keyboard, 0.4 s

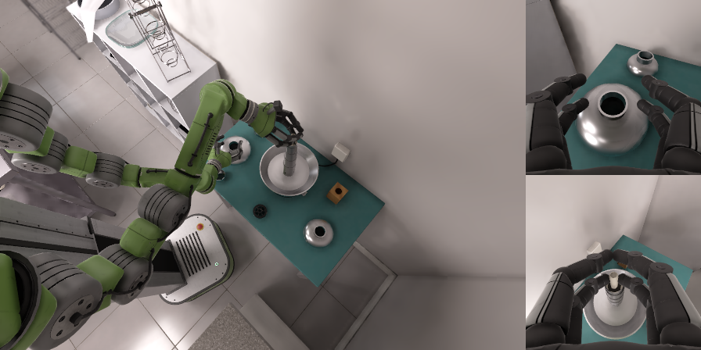R 69 674 389, 80 58 -10, -13 0 -99, 0, tips 19 -7 146, 18 7 146, -18 12 146, -18 -12 147. L -178 970 522, 30 44 85, 94 0 -33, 68, tips 18 42 147, 18 -42 147, -18 -42 147, -18 42 147. Base. Camera 1065, -4 93 36, 100 4 0

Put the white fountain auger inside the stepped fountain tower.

R> z28 thumb 0 -13 1 index 0 14 1 middle 0 11 2 ring 0 -12 1
